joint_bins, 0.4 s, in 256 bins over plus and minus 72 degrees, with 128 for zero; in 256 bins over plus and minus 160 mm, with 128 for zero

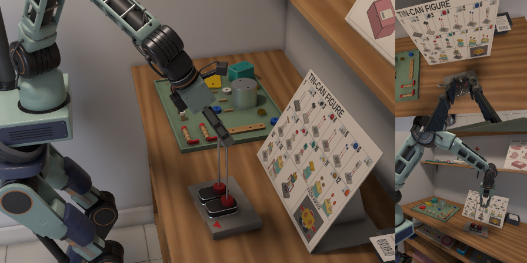R joints 59 28 6 87 27 54 -76, 468 -415 253, 46 6 -89, 14 -99 0, 29. Torso joints 345. Base. Camera 222 -1551 1012, 14 83 -54, 98 -18 -4

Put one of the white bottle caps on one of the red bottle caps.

130 137 131 136 132 113 119 0 128 128 128 128
